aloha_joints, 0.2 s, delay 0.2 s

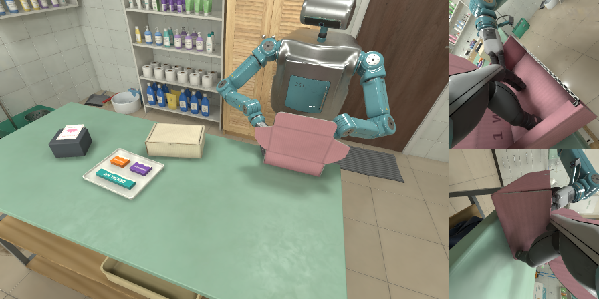R joints 49 38 -50 106 56 -43 -56, 571 -88 804, 66 10 -74, -4 99 10, 4, tips 13 38 123, 20 56 123, 5 58 124. L joints 56 24 -44 94 68 -78 -42, 522 65 797, 10 0 -99, -6 100 -1, 71, tips 15 -4 125, 20 -88 125, 4 -92 125. Torso joints 208. Base. Camera 1382 25 1465, -73 -28 -63, -38 92 3
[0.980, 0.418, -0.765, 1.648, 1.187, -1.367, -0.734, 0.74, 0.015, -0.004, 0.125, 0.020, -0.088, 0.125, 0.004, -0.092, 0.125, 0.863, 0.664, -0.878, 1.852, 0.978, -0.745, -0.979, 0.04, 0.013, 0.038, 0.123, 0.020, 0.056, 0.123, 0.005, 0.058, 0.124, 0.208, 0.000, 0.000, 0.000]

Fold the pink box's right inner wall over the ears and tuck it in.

[0.978, 0.416, -0.770, 1.634, 1.187, -1.367, -0.743, 0.77, 0.015, -0.002, 0.125, 0.021, -0.091, 0.125, 0.004, -0.092, 0.125, 0.849, 0.658, -0.894, 1.819, 0.978, -0.714, -1.016, 0.00, 0.017, 0.056, 0.116, 0.020, 0.048, 0.120, 0.004, 0.053, 0.122, 0.206, 0.000, 0.000, 0.000]
